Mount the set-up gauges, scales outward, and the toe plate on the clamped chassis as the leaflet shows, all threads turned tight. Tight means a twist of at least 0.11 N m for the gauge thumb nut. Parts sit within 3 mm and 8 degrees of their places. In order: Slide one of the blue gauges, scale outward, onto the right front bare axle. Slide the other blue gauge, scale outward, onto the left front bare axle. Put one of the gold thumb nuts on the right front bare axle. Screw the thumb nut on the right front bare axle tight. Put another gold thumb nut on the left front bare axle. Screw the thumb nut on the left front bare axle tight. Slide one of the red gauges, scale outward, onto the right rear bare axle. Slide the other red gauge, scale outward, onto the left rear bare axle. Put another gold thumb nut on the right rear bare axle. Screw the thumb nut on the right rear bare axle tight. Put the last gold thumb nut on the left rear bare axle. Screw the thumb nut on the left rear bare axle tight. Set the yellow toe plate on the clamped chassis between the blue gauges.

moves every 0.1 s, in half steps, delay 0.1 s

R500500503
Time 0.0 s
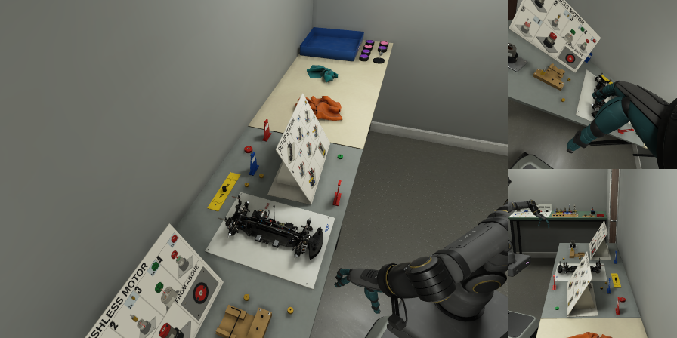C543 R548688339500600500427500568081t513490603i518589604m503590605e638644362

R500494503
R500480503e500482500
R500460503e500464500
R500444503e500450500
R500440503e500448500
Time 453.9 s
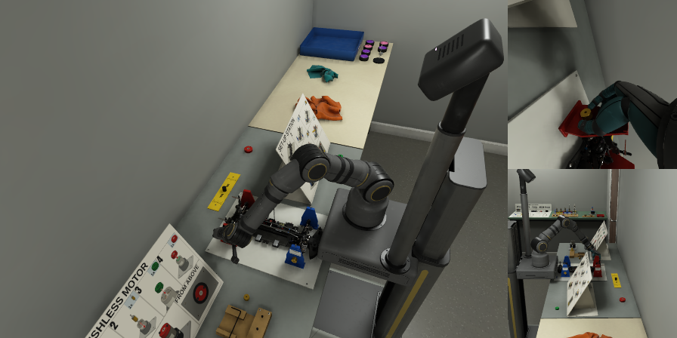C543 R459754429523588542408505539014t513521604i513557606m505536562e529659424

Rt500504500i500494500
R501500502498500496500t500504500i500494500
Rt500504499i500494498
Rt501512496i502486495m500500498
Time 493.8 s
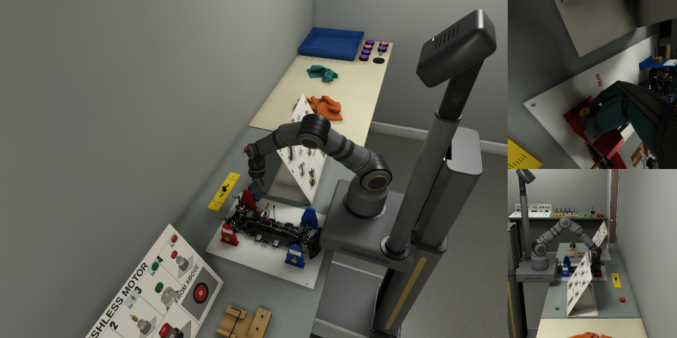C543 R480754476439576479578553467005t512527604i514552604m505537557e534654452

R492496506470500428500t502520492m500500497
R492498506467500421500
R491500504471500430500m500500498
R495500503481500451500t501512496i500488496
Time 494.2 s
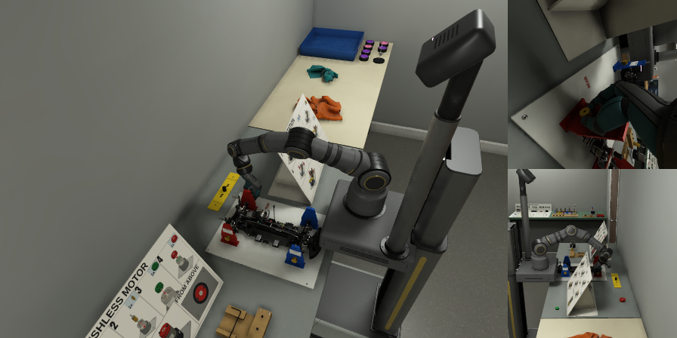C543 R480754477471589465591514461004t512528603i515552605m505537554e526669458

R500500500492500484500t501502499i500498499m500500501
R504500500504500514500t501499500i501501500
R510500498515500541500t501499500i501501500
R512502497526500559500t500499500i500502500
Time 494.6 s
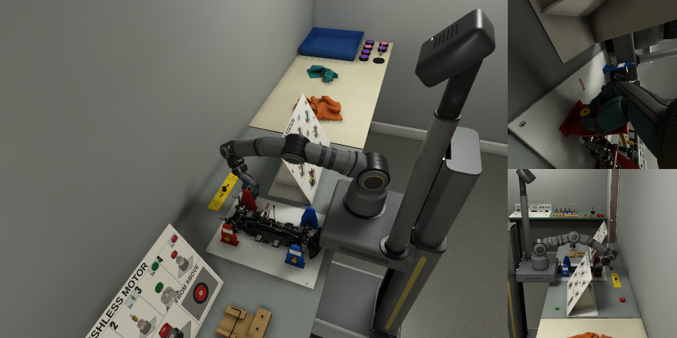C543 R480754477479590462592506461008t512525604i515554605m505537555e524680463

R512502497531500570500t500498500i500502500
R512502497530500568500t501505499i499497499m500500507
R511502499525500557500t502514497i500488497m500500505
Rt503521493i502481493m500500501
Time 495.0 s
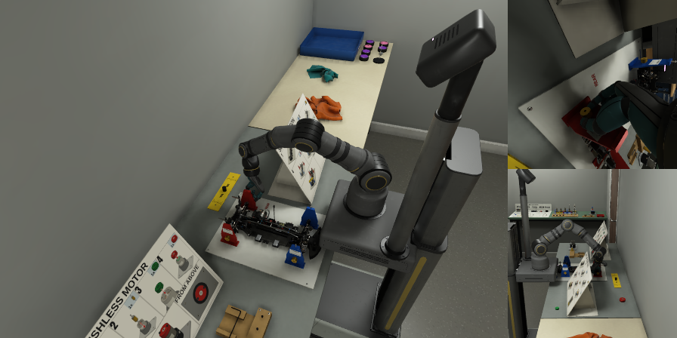C543 R480754476443579477581548466007t512526603i514554604m505536559e532658454

R504500503499500494500i502482493m500500497
R500498504483500459500t502520492i502481492
R494496507473500433500m500500497
R492496506467500421500t503521492i503483493
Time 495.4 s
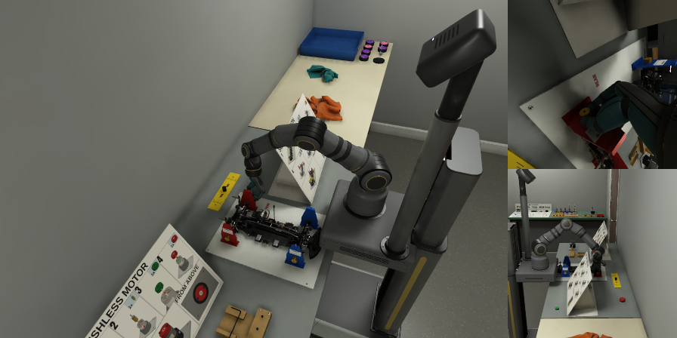C543 R480754476452583473585538464004t512527604i513552604m506536557e530660455

R489500505469500426500m500500497
R490502502476500440500
R495502503485500463500
R498502501t503520492i503482493m500501499
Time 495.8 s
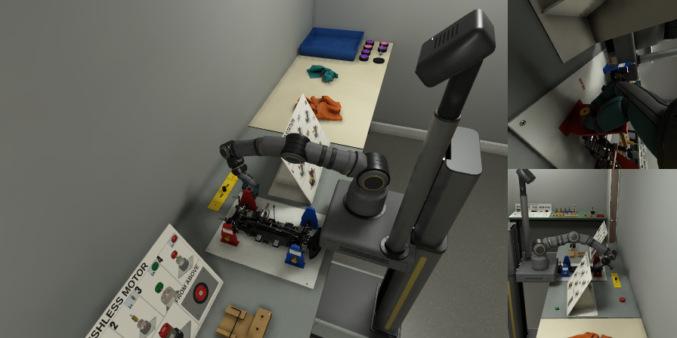C543 R479754477486591460592497461004t512528604i513552604m506536554e523683466

hold
hold
hold
R504502498504500509500t501510497i502490497
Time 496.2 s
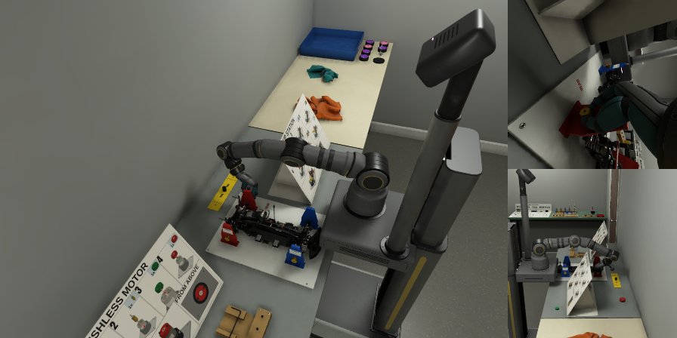C543 R479754477488590459592495461005t512528604i513552604m506537553e523686467

R508502498508500521500t500499500i500499500
R510502498517500541500i500501500
R512502497522500556500t500499500i500502500e529380435
R512502497527500567500t500499500i500502500
